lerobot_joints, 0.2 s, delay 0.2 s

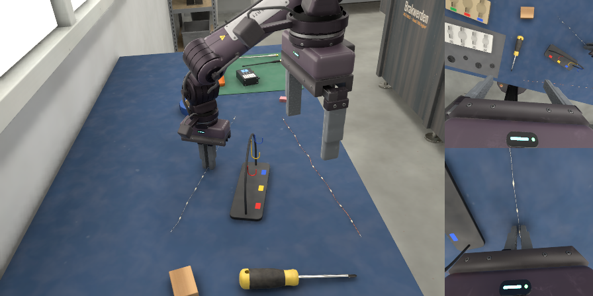R joints 84 34 -126 44 -57 24 51, 592 -410 862, 0 0 -100, 84 -54 0, 8. L joints 143 -11 -140 87 -27 54 -164, 497 -48 1153, 0 0 -100, 0 -100 0, 110. Torso joints 813. Camera 698 374 1428, -15 -82 -55, -97 22 -7
{"right_j1.pos": 84.2, "right_j2.pos": 33.9, "right_j3.pos": -126.3, "right_j4.pos": 43.6, "right_j5.pos": -56.8, "right_j6.pos": 23.6, "right_j7.pos": 51.2, "right_grip.pos": 7, "left_j1.pos": 142.9, "left_j2.pos": -11.2, "left_j3.pos": -140.4, "left_j4.pos": 86.5, "left_j5.pos": -27.4, "left_j6.pos": 54.5, "left_j7.pos": -164.5, "left_grip.pos": 100, "t1.pos": 813.5}

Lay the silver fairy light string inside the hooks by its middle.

{"right_j1.pos": 84.7, "right_j2.pos": 34.4, "right_j3.pos": -126.2, "right_j4.pos": 44.4, "right_j5.pos": -57.1, "right_j6.pos": 23.3, "right_j7.pos": 51.1, "right_grip.pos": 0, "left_j1.pos": 142.9, "left_j2.pos": -11.2, "left_j3.pos": -140.3, "left_j4.pos": 86.6, "left_j5.pos": -27.4, "left_j6.pos": 54.5, "left_j7.pos": -164.5, "left_grip.pos": 100, "t1.pos": 813.3}
